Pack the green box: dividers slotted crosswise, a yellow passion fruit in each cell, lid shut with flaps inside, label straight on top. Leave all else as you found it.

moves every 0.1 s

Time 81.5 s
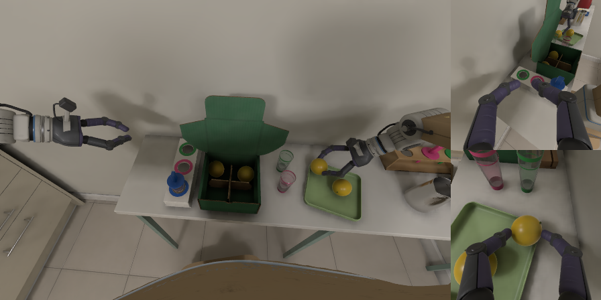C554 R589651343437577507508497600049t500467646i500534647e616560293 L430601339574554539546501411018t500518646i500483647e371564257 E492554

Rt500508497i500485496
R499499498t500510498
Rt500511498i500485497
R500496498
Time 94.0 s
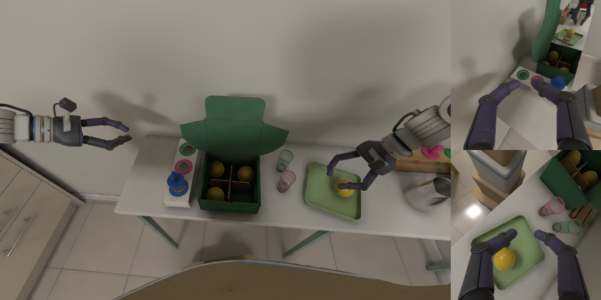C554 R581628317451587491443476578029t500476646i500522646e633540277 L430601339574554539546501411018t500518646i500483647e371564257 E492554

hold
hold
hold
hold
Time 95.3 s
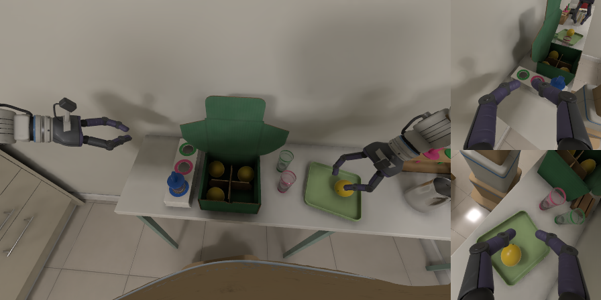C554 R586629317451587494451478584033t500474646i500524646e635540273 L430602339574554539546500411018t500518646i500483647e371564257 E492554

R555506499491537502500i500510500
R553508500491536501500
R544511501493532501500
R523516502496520500500
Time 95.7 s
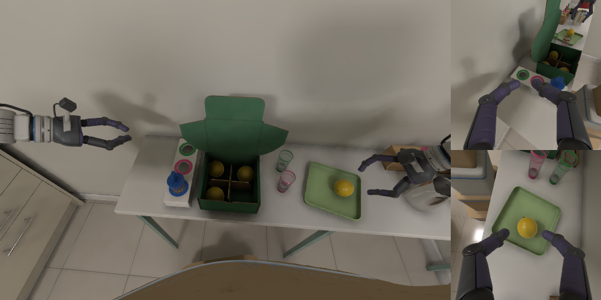C554 R609633318449586510503489599056t500463646i500536646e638540264 L430601339574554539546501411018t500518646i500483647e371564257 E492554

R504519501
R495513501500501499500
R496505500
hold
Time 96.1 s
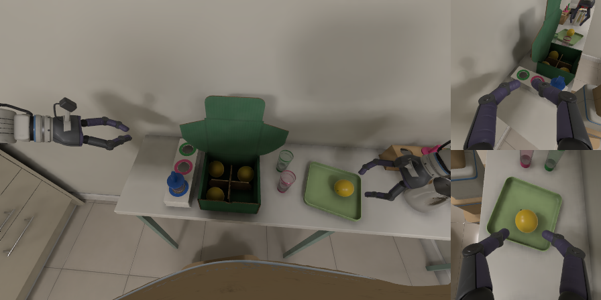C554 R610639319451586513510491599056t500463646i500536646e637542266 L430601339574554539546500411018t500518646i500483647e371564257 E492554

hold
hold
hold
R495507501t500496500i500504500
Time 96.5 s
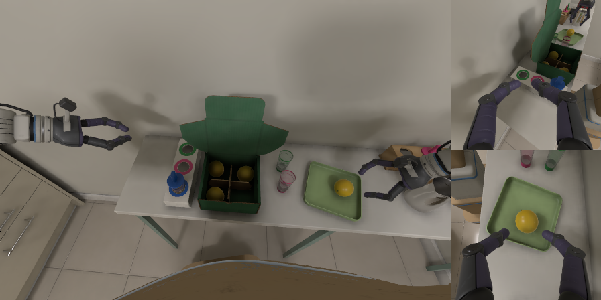C554 R610639319451586513510491599056t500463646i500536646e637542266 L430601339574554539546501411018t500518646i500483647e371564257 E492554

R490516502
R488520502
R489518502t500499500
R490516502
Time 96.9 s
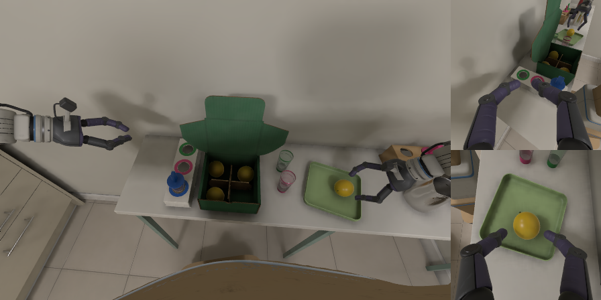C554 R606647320451586513510491599064t500459646i500540646e635546270 L430601339574554539546500411018t500518646i500483647e371564257 E492554

R490514501
R494508500
R497502500500501500500
hold
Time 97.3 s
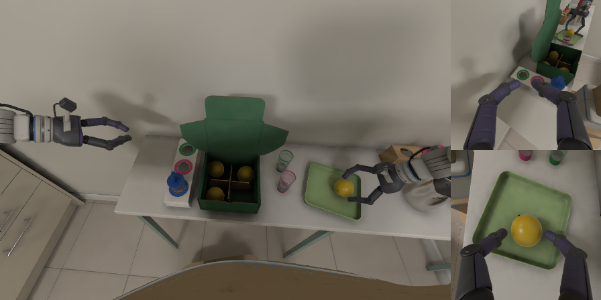C554 R603651321451586513510491599064t500459646i500540646e634548272 L430601339574554539546501411018t500518646i500483647e371564257 E492554

hold
Rt500506500i500494500
R499499499t500512500i500488500
R499500499t500512500i500488500
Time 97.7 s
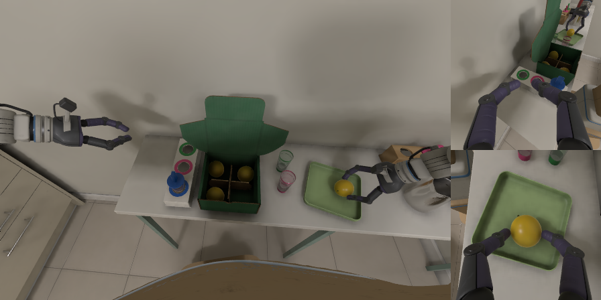C554 R603651321451586513511491599051t500467646i500534646e634548272 L430601339574554539546501411018t500518646i500483647e371564257 E492554

Rt500511500i500493500
Rt500502499i500495499
Rt500505498i500488497
Rt500508497i500483496
R499499499i500485497
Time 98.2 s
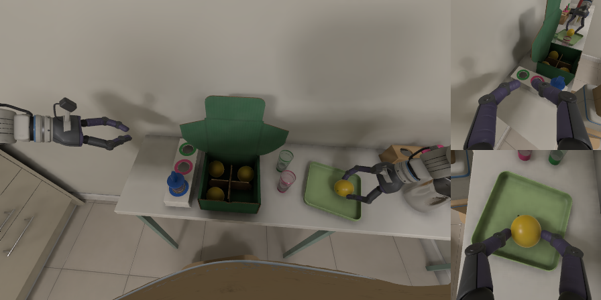C554 R603652321451586513511491599049t500467646i500533646e634549272 L430601339574554539546501411018t500518646i500483647e371564257 E492554

R500496498t500511498i500485497
R501490498
R502475499
R502461498501499500500
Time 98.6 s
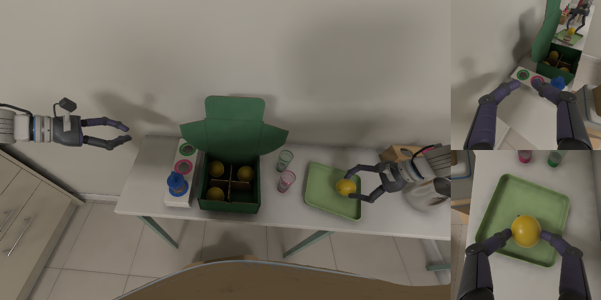C554 R604647321451586513511491599047t500469646i500532646e635546270 L430601339574554539546501411018t500518646i500483647e371564257 E492554

R492455495503492500500
R479457493506483500500
R462468492509472499500
R450480490511464499500e496496516
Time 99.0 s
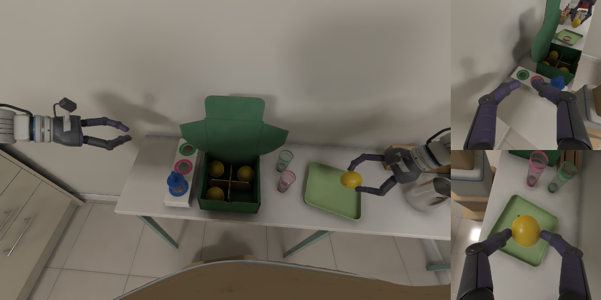C554 R596631319449586509489483598047t500469646i500532646e638541265 L430601339574554539546501411018t500518646i500483647e371564257 E492554

R443487489512460499500
R442487489513459498500
R441488489514459498500
R441488489514459499500
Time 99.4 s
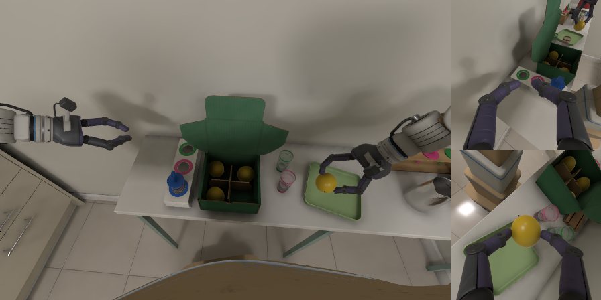C554 R573627315451587496438468571046t500469646i500532646e633540275 L430601339574554539546500411018t500518646i500483647e371564257 E492554

R442489492513460499500
R442490495513460499500e465496549
R441493499513460499500
R442495503513461498500
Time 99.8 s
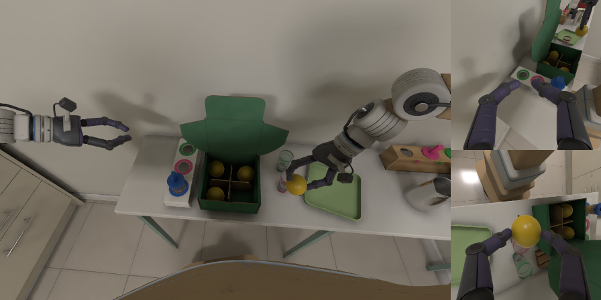C554 R549623313458590486410461518046t500469646i500532646e620539294 L430601339574554539546501411018t500518646i500483647e371564257 E492554

R441496506513461498500
R442497507513461499500
R442497508513461499500
R446498507513463499500e430489526
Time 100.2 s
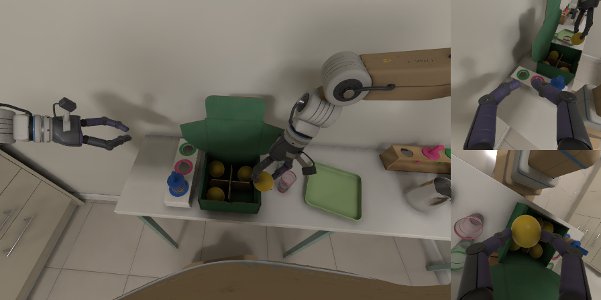C554 R525623316470594482415465460046t500469646i500532646e594537311 L430601338574554539546501411018t500518646i500483647e371564257 E492554

R460503505510473499500
R475507503506483500500
R489508501503492500500
hold
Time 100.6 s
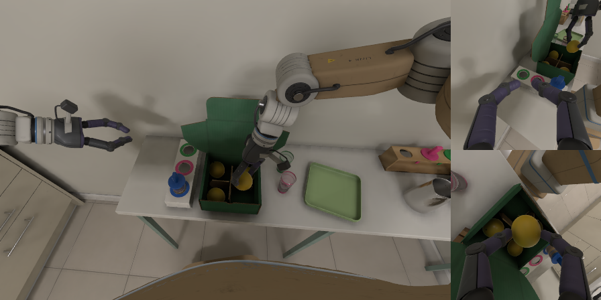C554 R514626318476596483430471435046t500469646i500532646e578537315 L431603338574554539546500411018t500518646i500483647e372565256 E492554

hold
hold
hold
hold
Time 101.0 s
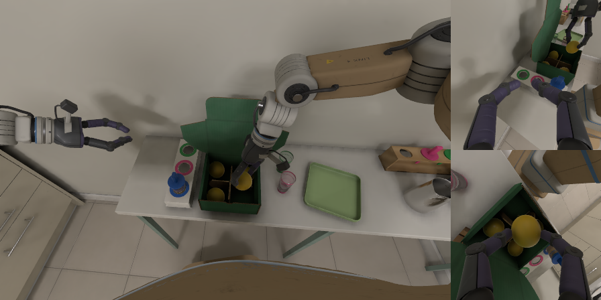C554 R513627318476596483430471435046t500469646i500532646e578537315 L430602338574554539546500411018t500518646i500483647e372565256 E492554

hold
R502499498
R503499498
hold
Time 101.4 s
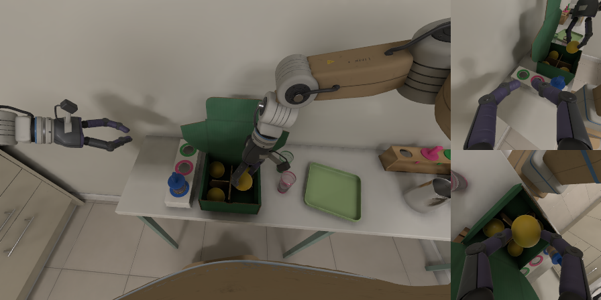C554 R514627318476596483430471435046t500469646i500532646e578537315 L430602338574554539546500411018t500518646i500483647e372565256 E492554

R502499499
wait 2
R500514497500500492500
R498529495499500485500
R496536493499500481500
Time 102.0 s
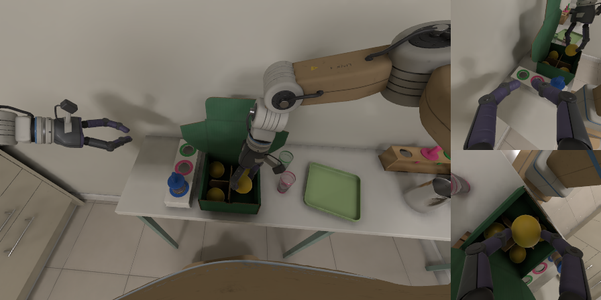C554 R513633317486597482427478435046t500469646i500532646e569539315 L430602339574554539546501411018t500518646i500483647e371565257 E492554

R497533494499500482500
R499527494500500488500
R501523495
R503521495
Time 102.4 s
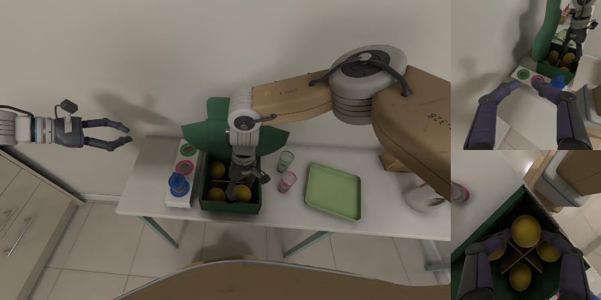C554 R513646315504598481425490435046t500469646i500532646e554547313 L431603338574554539546500411018t500518646i500483647e372565256 E492554

R503519496
R501511497
R501503498
hold
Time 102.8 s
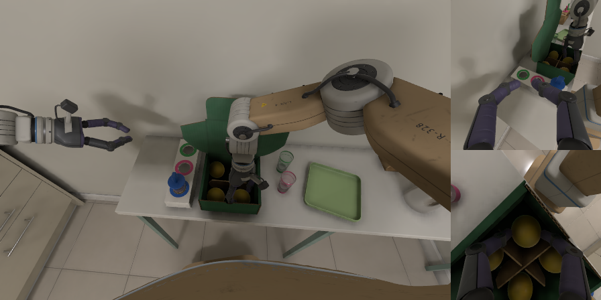C554 R513651314504598482425491435046t500469646i500532646e552551312 L431602338574554539546500411018t500518646i500483647e372565256 E492554

hold
R501498499t500507498i500489498
R501497499t500502500i500496500
R501496499t500499500i500501500
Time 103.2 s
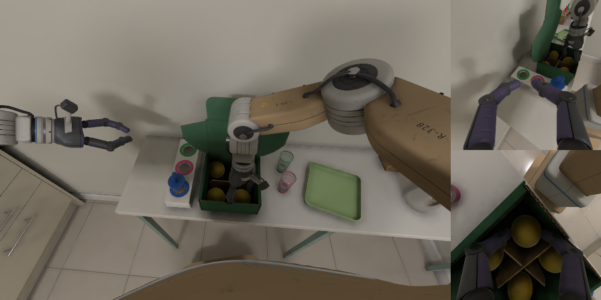C554 R513651314504598482425491435048t500468646i500533646e553550312 L431603338574554539546500411018t500518646i500483647e372565256 E492554

R501494500t500497500i500503500
R501479502500500501500t500497500
R502463504500500504500t500497500
R506451504500503515500t500498500e552470510
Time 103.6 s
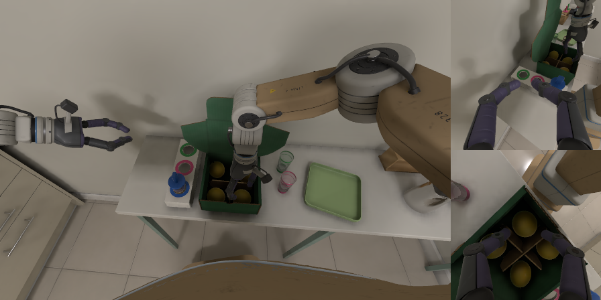C554 R513641316499598482425487435054t500465646i500535646e556545314 L431603338574554539546500411018t500518646i500483647e372565256 E492554

R510449503499508526500i500501500
R513460500495520526500
R512475497489531521500
R511486494484536518500
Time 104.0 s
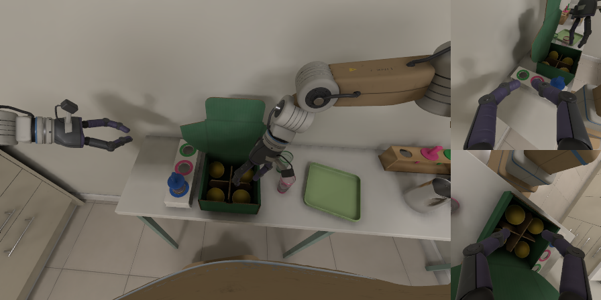C554 R516627316462590482417457463055t500464646i500536646e588542313 L430602338574554539546501411018t500518646i500483647e371565257 E492554

R511489493483537518500
R514489494483538517500
R515489496483537516500e549516466
R519487501479535512500e540509468
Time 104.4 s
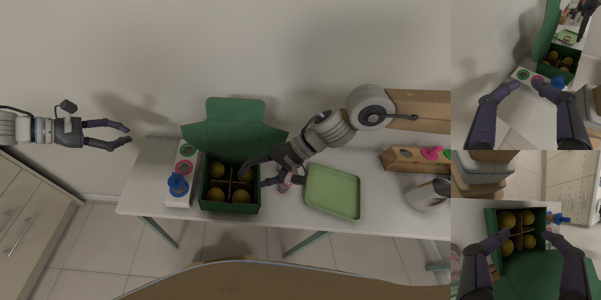C554 R521622315434575490425437521055t500464646i500536646e611550300 L430602339574554539546500411018t500518646i500483647e371565257 E492554

R522485506475534510500e531502473
R523484509473533508500
R523484510472532508500
R523482510472532508500
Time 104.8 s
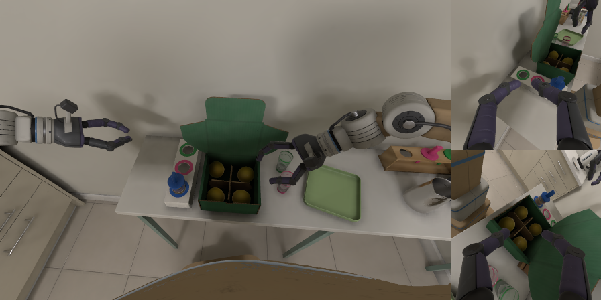C554 R530615319423564497455449573055t500464646i500536646e624550288 L430602339574554539546500411018t500518646i500483647e371565257 E492554

R523480509472532508500
R521479508472532508500
R520478507472532508500
R519479507473531508500
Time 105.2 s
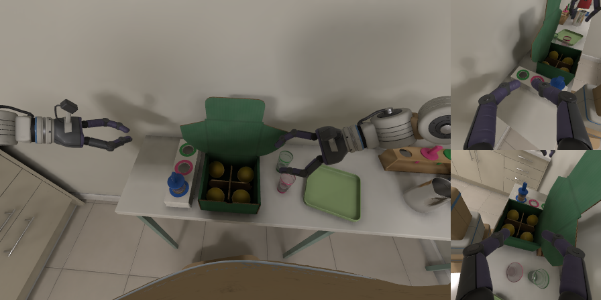C554 R538607323418556510499481598055t500464646i500536646e631547278 L430602339574554539546500411018t500518646i500483647e371565257 E492554

R516482506477527507500
R510488504485517504500
R504494501493508502500
hold
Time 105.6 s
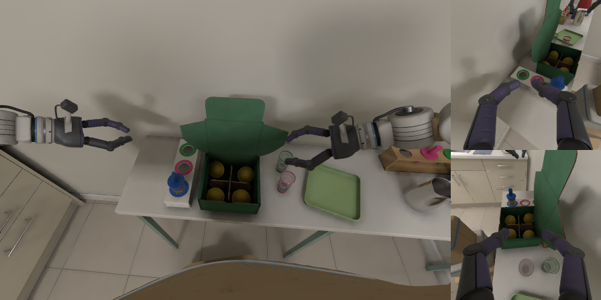C554 R542603325418554518521500598055t500464646i500536646e635545272 L430602339574554539546500411018t500518646i500483647e371565257 E492554

hold
hold
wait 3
R499499498
hold
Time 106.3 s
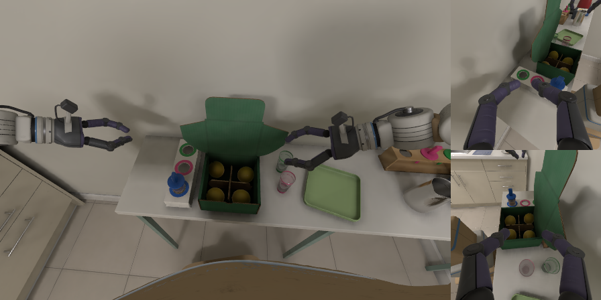C554 R542603325418554518521500598055t500464646i500536646e635545272 L430602339574554539546500411018t500518646i500483647e371565257 E492554

hold
hold
B498501495
B493503481
B487507462
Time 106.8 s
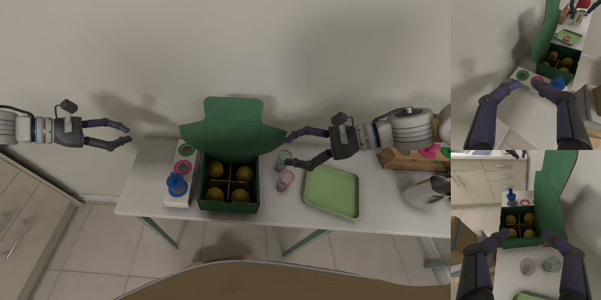C554 R542603325418554518521500598055t500464646i500536646e635545271 L430603338574554539546500411018t500518646i500483647e371564256 E492554

B482510447
R500498497 B480511442
B481510445
B486508458
